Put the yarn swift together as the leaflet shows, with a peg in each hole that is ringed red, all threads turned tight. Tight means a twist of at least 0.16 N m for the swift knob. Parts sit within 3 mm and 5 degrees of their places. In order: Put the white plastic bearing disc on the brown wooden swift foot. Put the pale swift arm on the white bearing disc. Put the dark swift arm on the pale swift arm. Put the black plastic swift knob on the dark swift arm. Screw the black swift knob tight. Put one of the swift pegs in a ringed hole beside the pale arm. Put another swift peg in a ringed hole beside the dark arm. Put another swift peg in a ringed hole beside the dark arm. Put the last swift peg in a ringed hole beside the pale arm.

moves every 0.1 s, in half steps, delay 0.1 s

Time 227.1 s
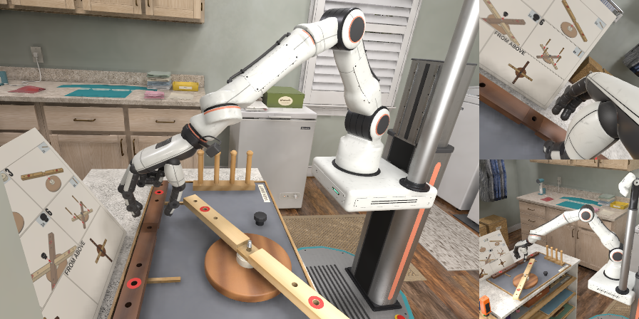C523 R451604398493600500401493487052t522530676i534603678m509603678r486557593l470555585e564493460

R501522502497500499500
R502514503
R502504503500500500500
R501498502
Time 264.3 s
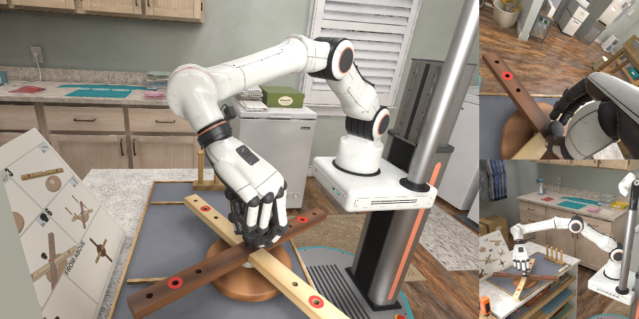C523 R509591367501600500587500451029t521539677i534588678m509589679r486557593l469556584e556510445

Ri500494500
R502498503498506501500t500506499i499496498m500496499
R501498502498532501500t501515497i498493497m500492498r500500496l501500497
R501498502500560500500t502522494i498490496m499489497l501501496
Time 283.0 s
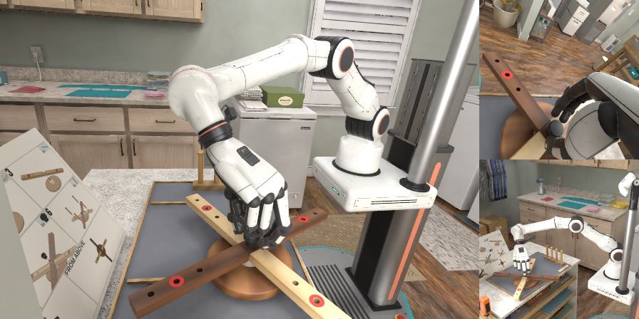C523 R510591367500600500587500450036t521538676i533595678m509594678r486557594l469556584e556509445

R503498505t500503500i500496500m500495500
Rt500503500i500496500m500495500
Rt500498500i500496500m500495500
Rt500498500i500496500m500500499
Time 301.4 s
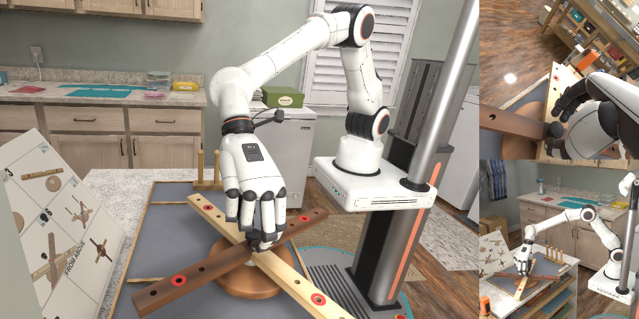C523 R511592368499600499552500415041t521535676i534597678m509597678r486557594l470556584e565495454

R499498503503416498500
R501500502503444498500
R501500502503478498500
R502498503503496498500
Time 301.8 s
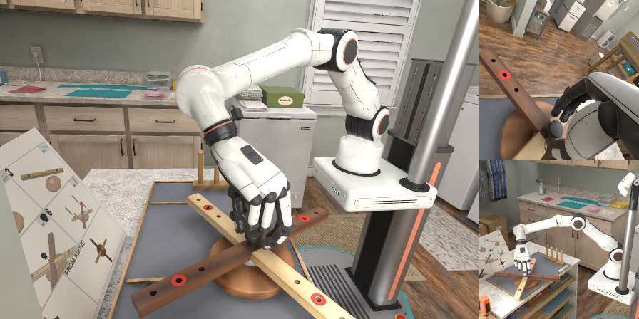C523 R510592368499600499587500450041t521535676i534597678m509597678r486557594l470556584e557507446

R502498503
Rm500499500
Rt500504500i500496500m500495500
R502500503
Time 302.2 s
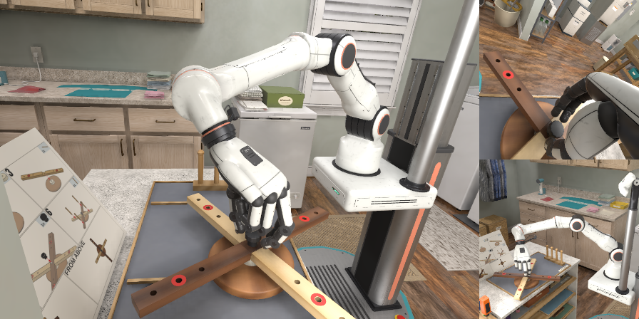C523 R511592368500600500587500451041t521535676i534597678m509597678r486557594l470556584e557508446

R501500504i500496500m500495500
Rt500503500i500496500m500495500
R502498503t500503500i500496500m500495500
Rt500503500i500496500m500499500
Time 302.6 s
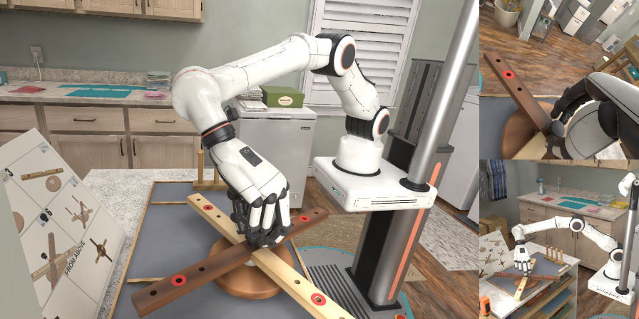C523 R510592368500600500587500451030t521540676i534592678m509591678r486557594l470556584e557508446

Rt500499500i500496500
Ri500496500
Ri500495500
Ri500495500
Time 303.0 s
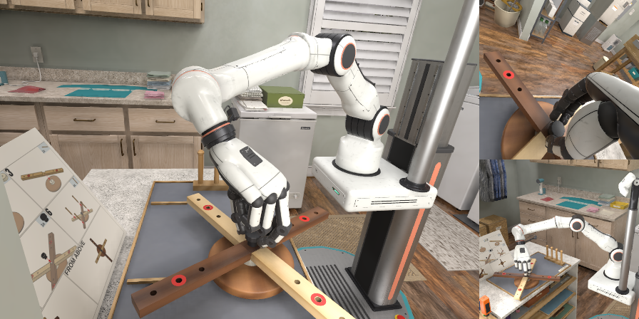C523 R511592368500600500587500451028t521539676i534587678m509591678r486557594l470556584e557508446

R502498503500524500500t500501500i500499500m500499500
R502498503500556500500t501513497i499495498m500493497r500500498l500500498
R501496502498576501500t502522494i498491496m499489495r500500496l500500496
R501496502498586501500t503529491i497487495m499485494r500500496l501500496
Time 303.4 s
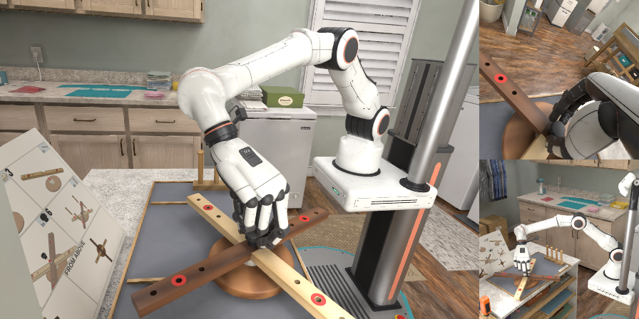C523 R511593368501600502570501429024t521541676i534584678m509590678r486557592l470556583e562498452

R501496502497590502500t503531490i497486495m499484494r500500496l501501496
R501494502497586502500r500500496l501501497
R501494502498576504500r500501496l501501497
R499496503498572504500m499483493r500501496l500501497
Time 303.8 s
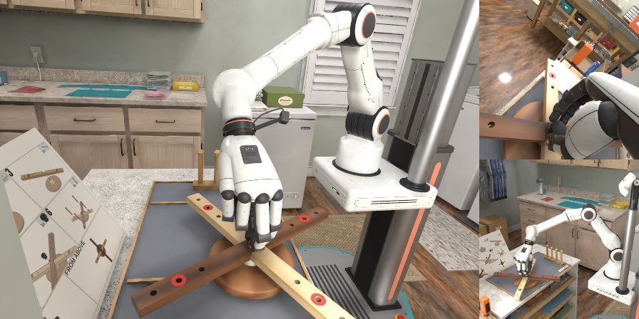C523 R511593368502600501513501401022t521543676i533583677m509590678r486557587l470557578e575485461

R501496504498564504500r500501496l500501497
R501496504499550503500
R501496504501538504500r500501497l500501497
R501496504501536504500
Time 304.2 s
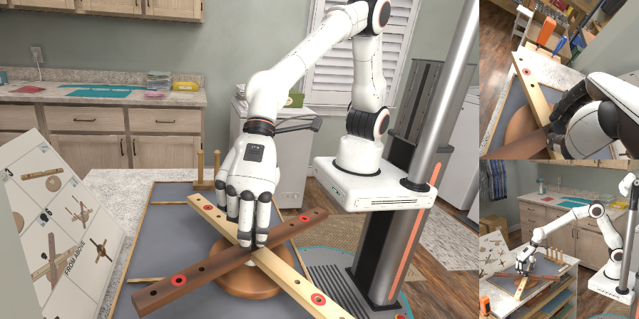C523 R511592367502600500470501405022t521544676i533584678m508590678r486558583l470558575e583481465

R501496504502534503500r499502498l500501498
R499496506501534502500
R499496506501536502500
R500496507501534502500t502528490r500502499
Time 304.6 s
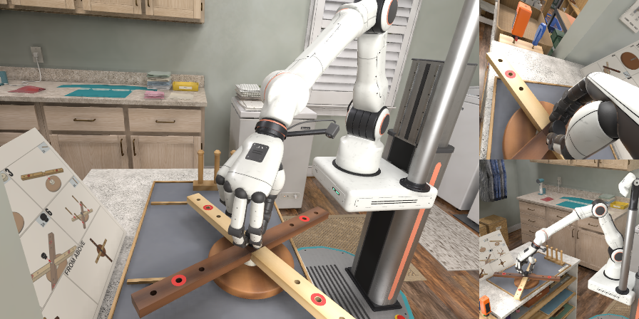C523 R511592367502600500446501416022t522544676i533584678m508590678r486560580l469559573e587479465

R500496507501532502500
R500496507501532502500
R501496504503532501500
R499496506503532501500
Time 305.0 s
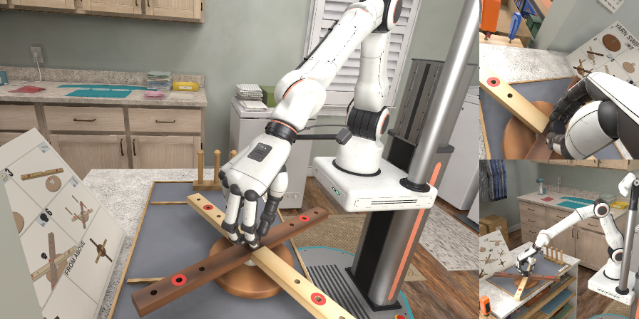C523 R511592367501600499427501431022t522544676i533584678m508590678r486561580l469559572e589479465

R499496506502534503500
R500496507501540502500
R499496506503550501500
R499496506503558501500
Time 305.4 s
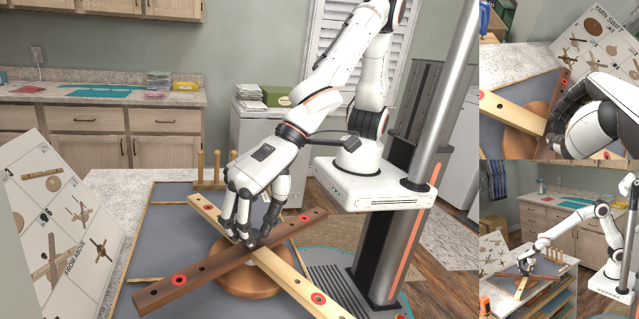C523 R511592367501600499413501450022t522544676i533584678m508590678r486561580l469559572e590479463

R499496503503562501500t500528490
R501496504503570501500
R501496504503584501500
R501496504503588501500
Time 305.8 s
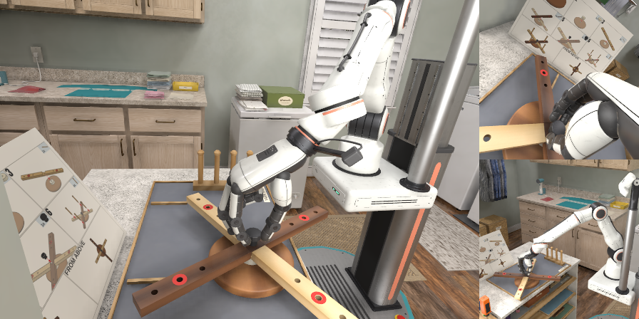C523 R510593367501600499400501505022t522544676i533584678m508590678r486561580l469559572e589484452

R501494504503590501500
R502494503503580498500
R504496502503548498500
R504496502502514499500
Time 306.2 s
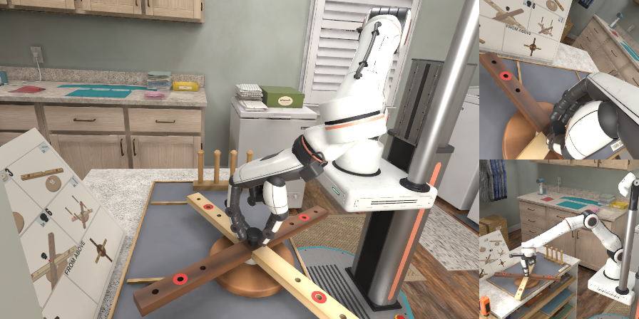C523 R509593367500600500422500562022t520544676i533584678m508590678r486561580l469559572e584495438

hold
hold
R505494504501518497500
R505494504501534497500
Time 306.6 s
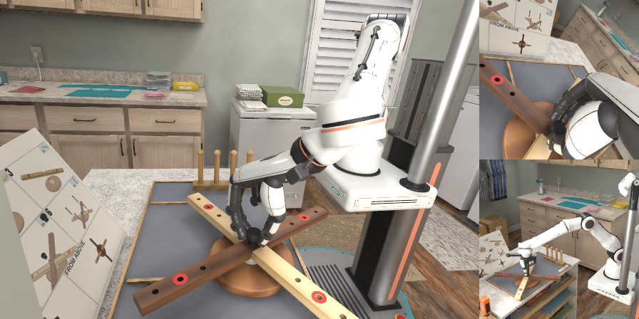C523 R509593368500600500424500565022t520544676i533584678m508591678r486561580l469559572e583497437

R502494503500526500500
hold
R504494502
hold
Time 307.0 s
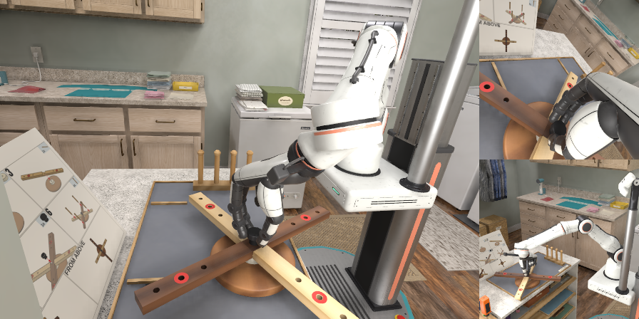C523 R510593368500600501435499576022t518544676i533583677m509591678r486561580l469559572e582500434

R504494502499502498500t506528491m499481492
R504494502499520498500
R502494503499534498500
R503494501499524498500
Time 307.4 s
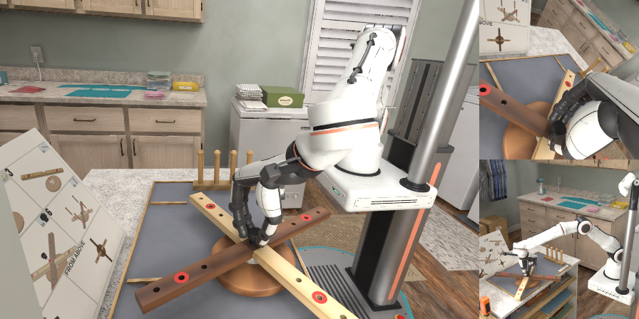C523 R509593368500600501446499584022t517544676i533582677m508591678r486561580l469559572e580504432

R503496501499508498500
Rt508528490
hold
R504494502499504498500
